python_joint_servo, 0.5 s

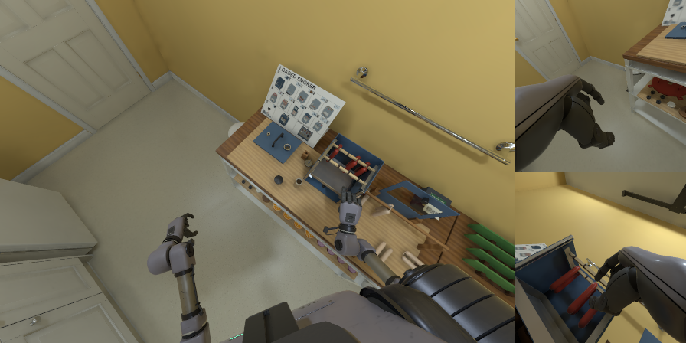R joints -39 25 78 -130 -68 150, 263 -448 195, 75 -58 -33, 43 4 90, 17, tips 15 24 124, 22 68 125, 5 43 74, -11 40 66, -27 37 60. L joints -22 1 114 11 -54 10, 362 237 126, 2 -27 -96, -99 -13 1, 36, tips 15 -11 124, 24 -81 126, 5 -43 74, -11 -40 66, -27 -38 59. Torso joints 708. Base. Camera 213 -19 935, 34 -12 -93, -33 -94 0
right.servo_j([-0.686, 0.437, 1.363, -2.263, -1.187, 2.616])
right.gripper.move(0.017)
right.move_thumb(0.015, 0.024, 0.124)
right.move_index(0.022, 0.068, 0.125)
right.move_middle(0.005, 0.043, 0.074)
right.move_ring(-0.011, 0.040, 0.066)
right.move_little(-0.027, 0.037, 0.060)
left.servo_j([-0.376, 0.026, 1.987, 0.189, -0.948, 0.181])
left.gripper.move(0.036)
left.move_thumb(0.015, -0.011, 0.124)
left.move_index(0.024, -0.081, 0.126)
left.move_middle(0.005, -0.043, 0.074)
left.move_ring(-0.011, -0.040, 0.066)
left.move_little(-0.027, -0.038, 0.059)
torso.move(0.708)
base.move(0.000, 0.000, 0.000)

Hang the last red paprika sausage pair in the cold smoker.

right.servo_j([-0.805, 0.485, 1.273, -2.290, -1.116, 2.582])
right.move_index(0.023, 0.068, 0.125)
right.move_middle(0.005, 0.043, 0.075)
right.move_ring(-0.011, 0.040, 0.067)
left.servo_j([-0.376, 0.024, 1.987, 0.187, -0.948, 0.181])
left.move_thumb(0.015, -0.010, 0.124)
left.move_index(0.023, -0.081, 0.126)
left.move_ring(-0.011, -0.040, 0.065)
